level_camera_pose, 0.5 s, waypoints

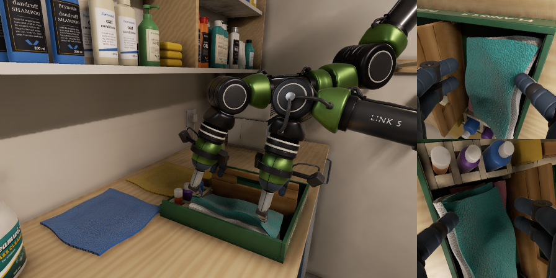R 6 274 576, 2 87 50, 56 -42 72, 62, tips 0 -40 146, 12 38 147, -12 39 147. L 146 282 493, 10 89 44, -51 43 -75, 62, tips 0 40 145, 12 -39 147, -12 -39 147. Base. Camera 386, 1 27 96, 100 -2 0
R502568394502587550556458572062t500500500i500500500m500500500 L537571373510589544449543425062t500500500i500500500m500500500 B500500500

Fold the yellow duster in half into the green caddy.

R500558392501588548555460573062 L535560371507590543448540425063i500499500
